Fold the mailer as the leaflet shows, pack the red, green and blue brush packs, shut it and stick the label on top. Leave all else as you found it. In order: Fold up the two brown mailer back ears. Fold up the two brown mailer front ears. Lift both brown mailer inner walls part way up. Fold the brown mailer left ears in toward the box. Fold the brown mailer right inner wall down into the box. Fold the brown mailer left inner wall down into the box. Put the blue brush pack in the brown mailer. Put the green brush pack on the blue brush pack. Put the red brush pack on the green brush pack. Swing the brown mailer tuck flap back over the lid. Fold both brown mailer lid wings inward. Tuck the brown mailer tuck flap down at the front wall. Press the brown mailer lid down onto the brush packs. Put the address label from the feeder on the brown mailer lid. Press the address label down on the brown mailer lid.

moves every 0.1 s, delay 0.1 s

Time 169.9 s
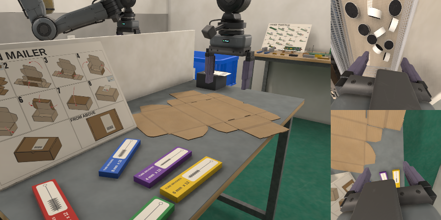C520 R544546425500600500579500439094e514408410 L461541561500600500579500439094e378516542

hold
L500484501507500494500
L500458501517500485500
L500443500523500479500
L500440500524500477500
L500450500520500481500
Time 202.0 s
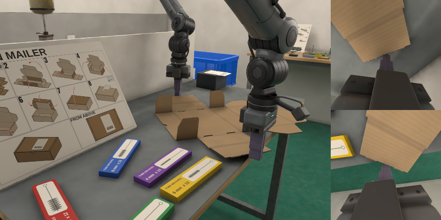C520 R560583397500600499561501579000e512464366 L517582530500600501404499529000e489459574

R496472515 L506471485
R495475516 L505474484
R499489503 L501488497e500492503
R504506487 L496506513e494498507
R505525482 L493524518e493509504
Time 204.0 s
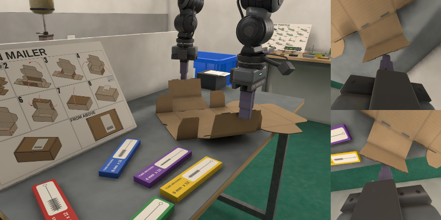C520 R554562416500600500561500579000e516454367 L523561511500600500404500529000e499451565

R486490543 L514489457
R488496538 L512495462
R498501504 L501500496
R510505467 L489505533e486496527
R515513450 L484513549e477497540
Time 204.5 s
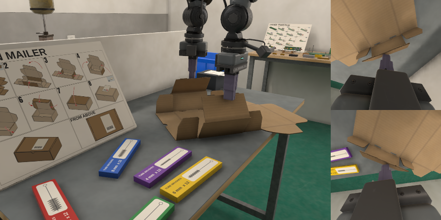C520 R550558428500600500561500579000e517455370 L527558499500600500404500529000e502451560

R516522450 L483521550e475504536
R513529456 L485529544e477509528
R511530464 L488530536e482510519
R506519478 L493519521
R502506492 L498506507
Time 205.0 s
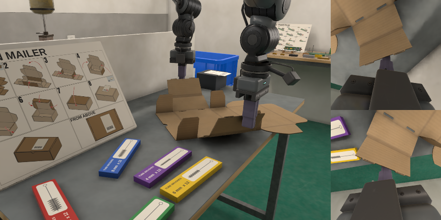C520 R557571404499600500561501579000e513459364 L519571522500600500404500529000e492454573

L501500500
hold
hold
L500500500
R501486498 L501486502
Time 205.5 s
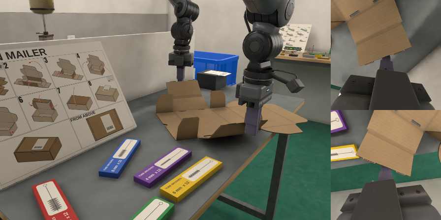C520 R558572404500600500561500579000e513459363 L519571523500600500404500529000e491454573

R502463494 L500461505
R495456502500502500500e499475484 L511456497500494501500
R479469521500505500500e500484492 L530473479499485504500
R466486534500507500540e501497500 L534490473499483505540
R459499538500509500540e502507507 L522498482500489503540
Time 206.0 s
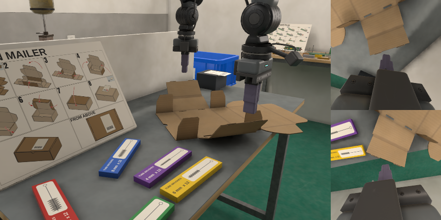C520 R552556409500600500565500576000e513451358 L528556518497600499401497516000e496448570

R456505541500510501540 L511501492500494501540
R455507543500509501540 L507502495500495501540
R457506541500509500540 L508501494500496501540
R458506539500510500540 L509501493500496501540
R457506540500510500540 L509501494500496501540
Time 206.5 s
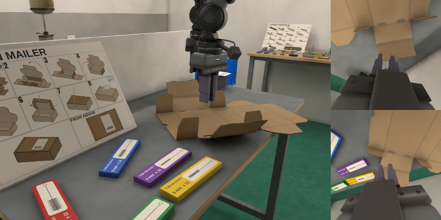C520 R528558431500600500577500563029e515459368 L534556513494600498400494504036e500449564

R456506541500510500540e506513533 L508501495500496501537
R457506541501510501539e508505539 L508501495500496501500
R457506540501510501500e506506543 L509501494500496500500
R457505539500510500500e504505548 L509501494500495500500
R456505540500510500500e500508550 L508501494500495501500
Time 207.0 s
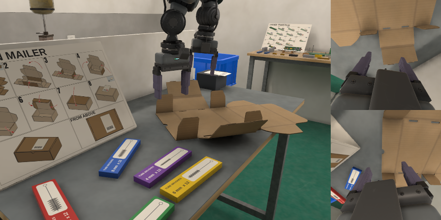C520 R503562453500600500588500547090e518464390 L539557510493600498400493495080e503451559

R457506541500510500500e496507553 L518504487500491503500
R458507540500509500500e492507554 L535510475501483505500e520507450
R466509532500508500500e489510543 L537515472501482504500e520508442
R477513519500505501500 L524519482500489502500e510512458
R487512511500503501500 L508517495500495501500
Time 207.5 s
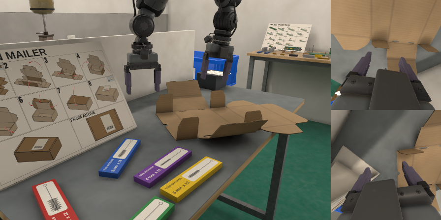C520 R482566473500600500595500532090e513470415 L553562500487599496405486472080e510455537

L502508500
R500501501
hold
L500500500
R500511501 L500508500
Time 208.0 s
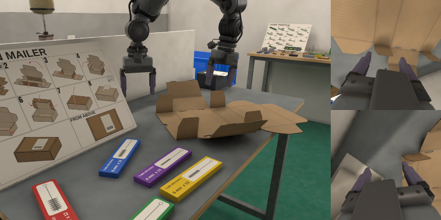C520 R480568475500600500595500530090e512471416 L554565499486599495406486470080e510457535

R501530502500501500500 L502522499500501500500
R501535501 L502528498500502500500
R500525500 L500523499
R504512502 L497512499
R511503504 L491502498
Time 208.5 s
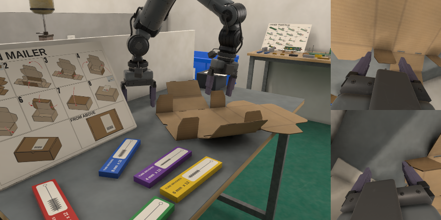C520 R480581476499600500596501529090e508478417 L554576499486599495405485471080e509464528

R513497503500500499500 L488496497
R510493502501500498500 L489493496
R510491502501501497500 L488492495
R512491502501501496500 L486492495
R514491503502500494500 L484492495
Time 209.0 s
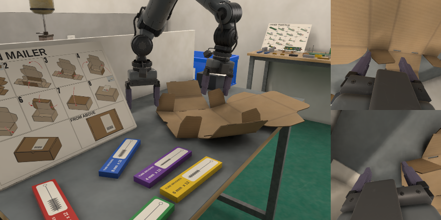C520 R484579477501600500596499529088e510475417 L550572497488599496405487471082e509461536

R517490503502500492500 L481492494
R521491504502501492500e505489502 L479493493500500502476
R523493505503501491500 L479495493
R525497505503500490500 L480498493
R526500505502500491500 L482500495
